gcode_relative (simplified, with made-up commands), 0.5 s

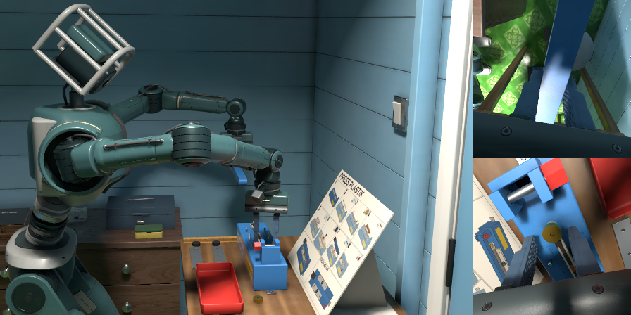R 524 -176 916, 0 0 -100, -97 23 0, 37. L 519 406 972, 0 -1 -100, 100 -1 0, 25. Base. Camera 230 -1763 1477, 13 97 -21, 99 -13 2

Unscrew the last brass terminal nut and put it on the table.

T1 G91 G1 X0.4 Y1.0 Z-9.0 A-0.3 B0.0 C-0.4 S37.1
T2 G91 G1 X0.0 Y0.0 Z0.0 A0.0 B0.0 C0.0 S0.1
